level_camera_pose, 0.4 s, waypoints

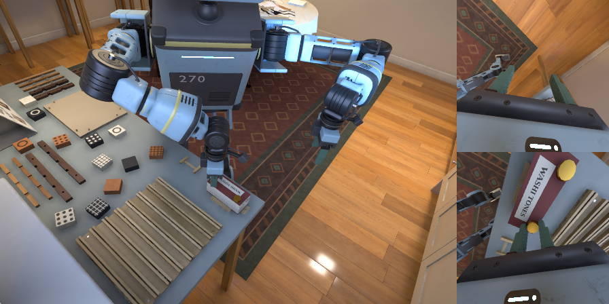R 10 699 552, 0 100 1, 2 1 -100, 23. L 346 610 620, 0 100 -1, -13 -1 -99, 73. Base. Camera 767, 6 71 70, 100 -8 0
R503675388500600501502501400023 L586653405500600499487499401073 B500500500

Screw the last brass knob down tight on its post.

R503675388500600500418500442013
